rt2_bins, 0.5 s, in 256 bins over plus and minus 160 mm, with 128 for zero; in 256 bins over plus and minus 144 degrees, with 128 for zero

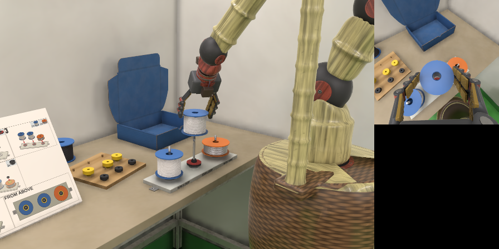R 485 39 213, 52 -23 -82, -41 -91 0, 90. Base. Camera -512 947 596, 72 -63 -30, -66 -76 1

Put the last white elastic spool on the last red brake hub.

0 128 129 99 128 128 128 103 128 128 128
